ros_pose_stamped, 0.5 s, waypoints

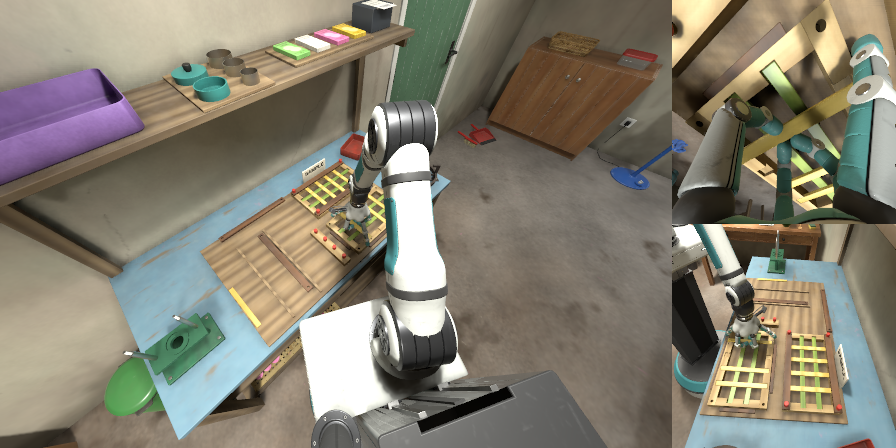R 555 -70 50, 1 0 -100, 48 -88 0, 16, tips 0 -16 132, 102 -33 138, 9 13 132, -9 13 132, -102 -33 138. Base. Camera 13 167 881, 56 -16 -81, -27 -96 0
pose: {position: {x: 0.5552, y: -0.0700, z: 0.0495}, orientation: {x: -0.969, y: -0.248, z: -0.006, w: 0.000}}
gripper: {position: 0.0159}
thumb: {thumb_x: 0.0000, thumb_y: -0.0159, thumb_z: 0.1324}
index: {index_x: 0.1023, index_y: -0.0330, index_z: 0.1377}
middle: {middle_x: 0.0094, middle_y: 0.0131, middle_z: 0.1322}
ring: {ring_x: -0.0091, ring_y: 0.0130, ring_z: 0.1322}
little: {little_x: -0.1020, little_y: -0.0334, little_z: 0.1381}
base: {forward: 0.0000, left: 0.0000, turn_left: 0.000}

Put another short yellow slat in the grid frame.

pose: {position: {x: 0.5579, y: -0.0705, z: 0.0370}, orientation: {x: -0.969, y: -0.248, z: 0.001, w: 0.001}}
gripper: {position: 0.0124}
thumb: {thumb_x: 0.0000, thumb_y: -0.0129, thumb_z: 0.1313}
index: {index_x: 0.1023, index_y: -0.0329, index_z: 0.1377}
middle: {middle_x: 0.0092, middle_y: 0.0115, middle_z: 0.1314}
ring: {ring_x: -0.0087, ring_y: 0.0125, ring_z: 0.1319}
little: {little_x: -0.1026, little_y: -0.0337, little_z: 0.1375}
base: {forward: -0.0003, left: 0.0004, turn_left: 0.000}
